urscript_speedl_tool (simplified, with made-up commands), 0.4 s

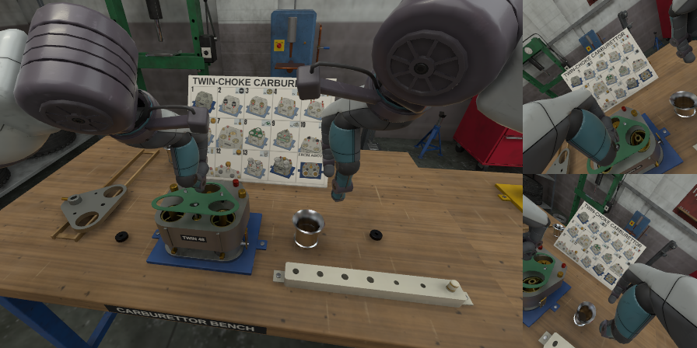R 117 240 319, 0 100 0, 2 0 100, 23, tips 21 28 153, 22 88 155, 8 54 93. L -122 273 342, -1 100 2, -13 2 -99, 0, tips 40 -62 107, 25 -67 156, 8 -55 98. Camera 1284, -1 59 81, 100 1 0

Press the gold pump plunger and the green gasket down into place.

right: speedl(in_tool([0.000, 0.000, 0.000, 0.00, 0.00, 0.00]), a=5)
right: rq_move(204)
right: set_thumb([0.000, 0.000, 0.000])
right: set_index([0.000, 0.000, 0.000])
right: set_middle([0.000, 0.000, 0.000])
left: speedl(in_tool([-0.010, 0.012, 0.007, 0.00, 0.00, 0.00]), a=5)
left: rq_move(255)
left: set_thumb([-0.006, 0.008, -0.003])
left: set_index([0.000, 0.000, 0.000])
left: set_middle([-0.001, 0.000, -0.002])
